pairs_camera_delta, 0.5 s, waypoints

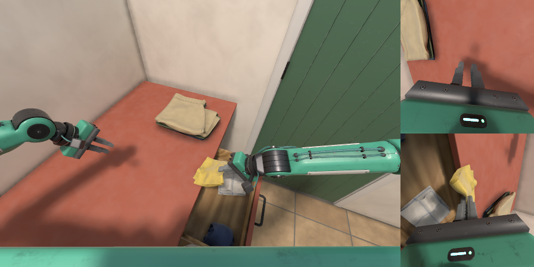R 85 141 619, -66 27 70, -65 -67 -35, 3. L -339 51 585, 39 35 85, -55 83 -9, 17. Base. Head 0 48. Camera 1444, 0 -67 -75

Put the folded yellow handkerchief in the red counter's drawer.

R: position x=+0 y=-9 z=-37 rotation rx=-5.4 ry=+9.5 rz=-8.3 grip=-3 | L: position x=+0 y=+0 z=+0 | base forward=+0 left=+0 turn_left=+0.0 | head pan=-0.1 tilt=+0.0
